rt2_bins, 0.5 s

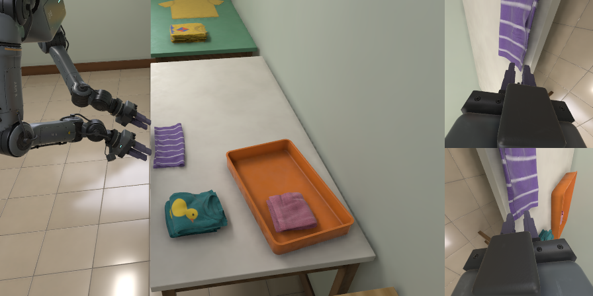R 297 -105 50, 77 0 -64, 64 0 77, 22. L 296 102 48, 77 0 -64, -64 0 -77, 19. Base. Camera 425 -1186 933, 12 77 -63, 99 -15 0

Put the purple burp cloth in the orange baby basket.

0 140 126 141 128 163 128 116 140 127 142 127 162 128 115 128 128 128
